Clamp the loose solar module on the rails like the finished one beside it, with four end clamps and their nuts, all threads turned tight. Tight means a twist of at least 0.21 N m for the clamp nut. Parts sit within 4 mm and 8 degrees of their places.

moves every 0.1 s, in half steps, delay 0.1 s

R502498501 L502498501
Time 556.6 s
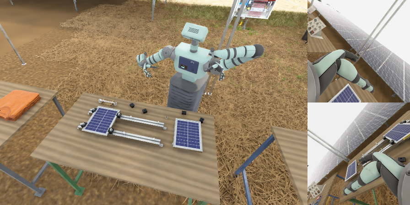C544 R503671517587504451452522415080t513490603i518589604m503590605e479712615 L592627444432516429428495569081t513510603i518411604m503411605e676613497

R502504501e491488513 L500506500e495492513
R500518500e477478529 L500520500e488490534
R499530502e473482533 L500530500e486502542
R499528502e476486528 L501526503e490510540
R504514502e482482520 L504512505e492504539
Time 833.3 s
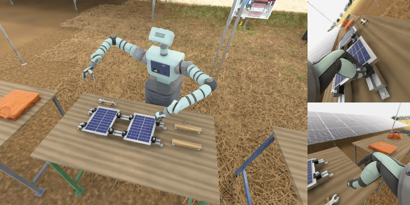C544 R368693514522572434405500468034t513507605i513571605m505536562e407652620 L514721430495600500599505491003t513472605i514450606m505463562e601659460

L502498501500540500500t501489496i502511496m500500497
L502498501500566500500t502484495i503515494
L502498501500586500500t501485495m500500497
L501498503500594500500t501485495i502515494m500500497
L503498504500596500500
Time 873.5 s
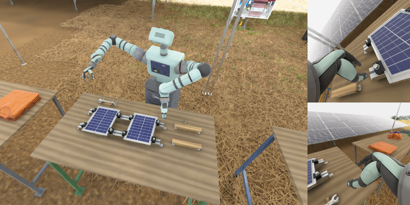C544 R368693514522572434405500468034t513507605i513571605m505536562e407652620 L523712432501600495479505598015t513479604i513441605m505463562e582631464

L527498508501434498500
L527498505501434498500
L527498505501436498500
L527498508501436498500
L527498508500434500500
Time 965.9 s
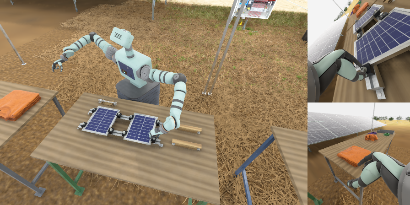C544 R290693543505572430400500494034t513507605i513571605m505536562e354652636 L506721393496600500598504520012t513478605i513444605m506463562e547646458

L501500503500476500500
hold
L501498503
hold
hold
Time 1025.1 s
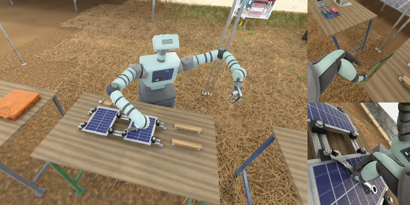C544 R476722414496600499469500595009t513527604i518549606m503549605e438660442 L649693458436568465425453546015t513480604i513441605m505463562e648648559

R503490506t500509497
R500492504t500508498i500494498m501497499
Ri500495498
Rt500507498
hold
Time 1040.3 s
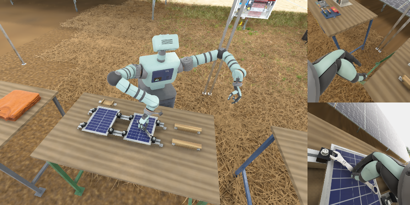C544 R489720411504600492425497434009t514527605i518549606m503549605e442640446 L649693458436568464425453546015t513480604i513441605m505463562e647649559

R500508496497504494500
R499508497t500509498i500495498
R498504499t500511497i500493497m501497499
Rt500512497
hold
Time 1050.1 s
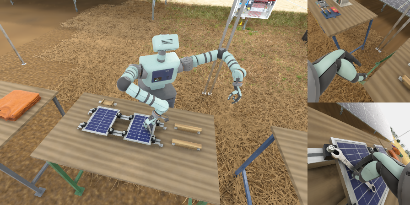C544 R498724415501600497406500466008t513529604i518550605m504551605e457645441 L649693458436568464425453546015t513480604i513441605m505463562e647649559

R496496503t502517493
R496490503
R496478503t502518493i499487495
R495468504500502500500
R493464508500508500500
R492468511500514500500
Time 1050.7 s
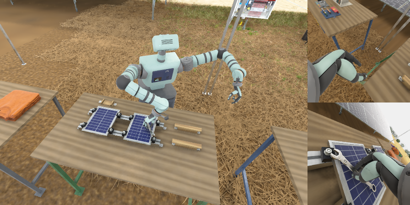C544 R498720416501600497405500468008t513530604i518550605m504551605e456643442 L649693458436568464425453546015t513480604i513441605m505463562e647649559

R487480516500524500500
R482492520502532501500
R480496521502534501500
R479496522500536500500
R478498524500536500500
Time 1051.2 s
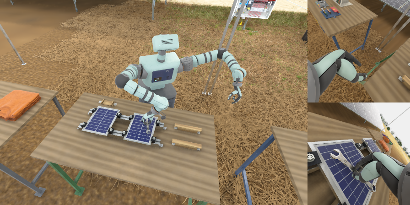C544 R494716420500600498400500493008t513530604i518550605m504551605e455641443 L649693458436568464425453546015t513480604i513441605m505463562e647649559

R478498524500536500500
R480496523501536498500m500494497
R480498523503534499500
R479498522502534501500
R479496522500536500500
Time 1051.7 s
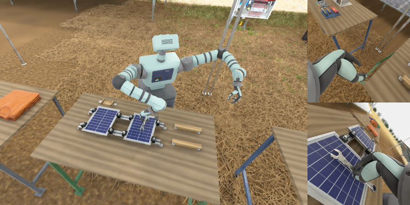C544 R489716426500600498404500527008t513529604i518550605m504550604e450643443 L649693458436568464425453546015t513480604i513441605m505463562e647649559

R478498524500536500500
R479498525503534499500
R480496523503534499500
R479496522500536500500e469520503
R478498524500536500500e463522505
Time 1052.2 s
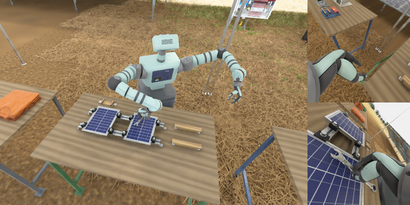C544 R483716433499600499420500560008t513529604i518550605m504550604e440648444 L649693458436568464425453546015t513480604i513441605m505463562e647649559

R480498523500534500500
R480498523501534498500
R480496523501536498500
R479496525500536500500
R479498525500534500500
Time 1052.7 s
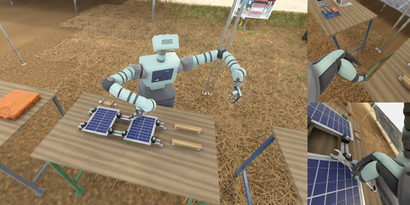C544 R479716439499600499442500581008t513529604i518550605m504550604e432651446 L649693458436568464425453546015t513480604i513441605m505463562e647649559

R480498523501534498500
R482498520501532498500
R487498516502524501500t503518493m500494497
R490498510502514501500
R494496506
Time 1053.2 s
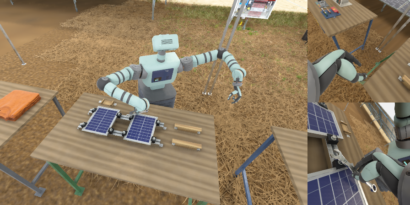C544 R475716444499600500466500594008t513529604i518550605m504550604e422654451 L649693458436568464425453546015t513480604i513441605m505463562e647649559

R498496504500502500500
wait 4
R499498502
hold
hold
R499498502 B500500499
B498498493
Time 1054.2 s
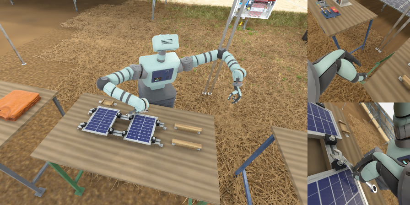C544 R474716444499600500468500595008t514529604i518550605m504550604e421654452 L649693458436568464425453546015t513480604i513441605m505463562e647649559

B496494480
B493491466
R492498502 B490488454
B488485443
B486482435
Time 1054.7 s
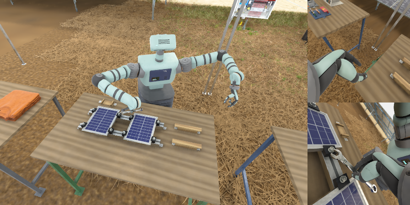C544 R460716450499600500477500597008t514529604i518550605m504550604e408654463 L636693447433568471430453553015t513480604i513441605m505463562e643649548

B485481430
B484481427
B484482428
B485483433
B487484440
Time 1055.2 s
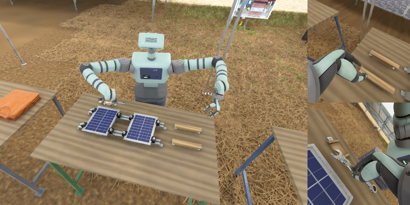C544 R424716473500600500503500600008t514529604i518550605m504550604e377654499 L592693424427568490446453570015t513480604i513441605m505463562e626649520

B489486449
B492489460
B495493474
B497497488
hold
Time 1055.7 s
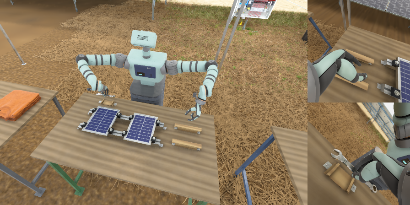C544 R403716493500600500521500598008t514529604i518550605m504550604e362654527 L560693416427568502459453578015t513480604i513441605m505463562e611649503

hold
hold
hold
hold
R499508502
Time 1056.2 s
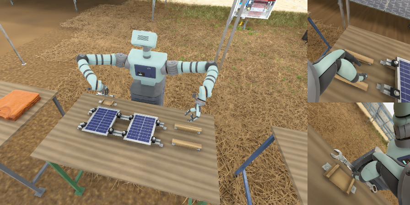C544 R404716494499600500521500598008t514529604i518550605m504550604e362654528 L560693416427568503459453578015t513480604i513441605m505463562e611649503

R502524501501498503500
R502542501502498505500
R503556499501498507500
R503556499500498504500
R502548501499498502500
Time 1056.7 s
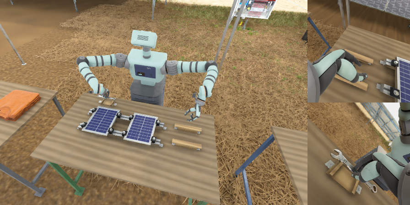C544 R404725493496600501520499598008t514529604i518550605m504550604e363659524 L560693416427568503459453578015t513480604i513441605m505463562e611649503

R500536504499498502500
R498524504
R499514502
R500506500
hold
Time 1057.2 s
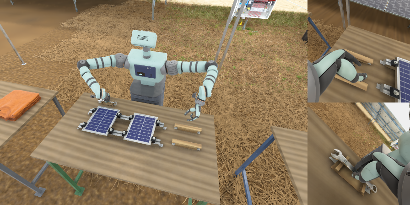C544 R404735493495600501519500598008t514529604i518550605m504550604e363664522 L560693416427568503459453578015t513480604i513441605m505463562e611649503

R501498503
hold
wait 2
Rt501510497i499494498m500497498
Rt500499500i500499500m500499500
Ri500501500m500501500
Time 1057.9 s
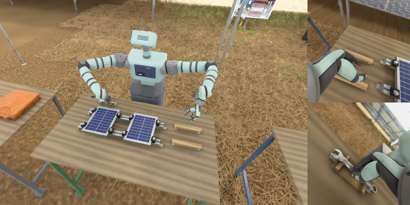C544 R404735493495600501519500598009t514529604i518550605m504550604e364664521 L560693416427568503459453578015t513480604i513441605m505463562e611649503

Rt500499500i500502500m500502500
Rt500499500i500502500m500503500
Rt500498500i500503500m500503500
Rt500491500i500508500m500509501
Rt500487500i500512500m500512501
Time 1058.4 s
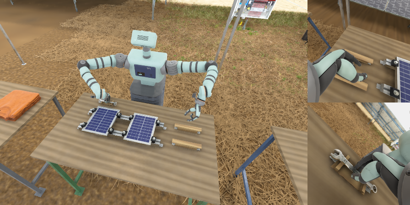C544 R404736493495600501519500598018t513524604i518555605m504555604e364664521 L560693416427568503459453578015t513480604i513441605m505463562e611649503

hold
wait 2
Ri499501500
hold
hold
Rt499499500
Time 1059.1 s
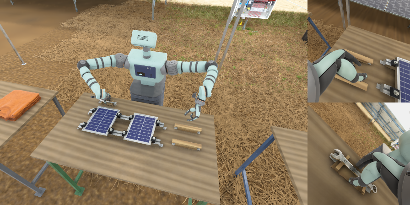C544 R404735493495600501519500598040t512513604i517565605m504565605e364664521 L560693416427568503459453578015t513480604i513441605m505463562e611649503

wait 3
R499494502
R499486502
R496470503499502502500
R487452502497502505500
R475434504492504510500
R463422505490506515500
